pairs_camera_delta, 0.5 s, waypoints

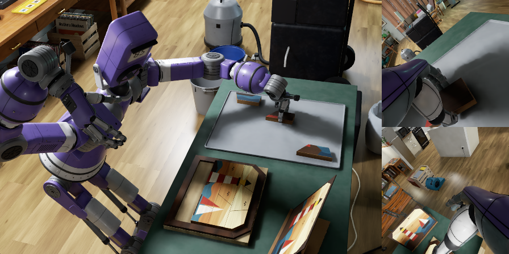R -172 -19 1134, 78 24 58, 15 83 -54, 96, tips 15 -12 123, 21 106 124, 4 106 125, -13 107 122. L 372 -51 1938, 5 80 60, -36 58 -73, 52, tips 15 -12 125, 24 -79 126, 6 -79 125, -10 -41 66. Base. Camera 1151, -4 -80 -59

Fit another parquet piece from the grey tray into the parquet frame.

R: position x=+0 y=+1 z=+1 rotation rx=+0.0 ry=+0.0 rz=-0.1 | L: position x=-1 y=-16 z=-12 grip=-17 thumb thumb_x=+1 thumb_y=-24 thumb_z=-4 index index_x=-1 index_y=+13 index_z=-2 middle middle_x=+0 middle_y=+13 middle_z=-3 ring ring_x=+0 ring_y=+0 ring_z=-6 | base forward=+0 left=+0 turn_left=+0.0
